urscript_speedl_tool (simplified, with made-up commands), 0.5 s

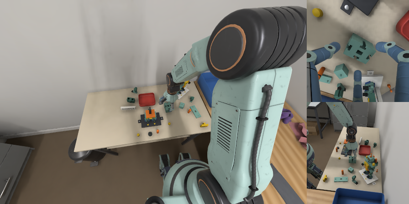R 110 630 371, 0 100 -1, -21 1 98, 76, tips 0 -46 147, 40 23 147, -40 23 146. Base. Camera 705, 0 85 53, 100 0 0

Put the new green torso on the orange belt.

speedl(in_tool([-0.003, 0.001, 0.012, 0.00, 0.01, 0.00]), a=5)
rq_move(117)
set_thumb([0.000, 0.000, 0.000])
set_index([0.000, 0.000, 0.000])
set_middle([0.000, 0.000, 0.000])
set_base([0.000, 0.000, 0.000])
